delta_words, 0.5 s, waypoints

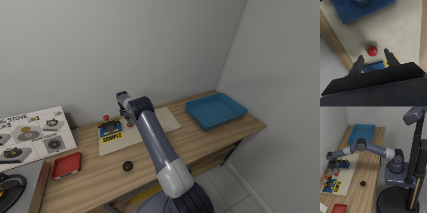R -241 682 635, 1 100 0, 38 -1 -93, 62. Base. Camera 759, 0 65 76, 100 0 0

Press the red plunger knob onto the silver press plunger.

R left 4 down 8 away 1 ccw 1 B500500500
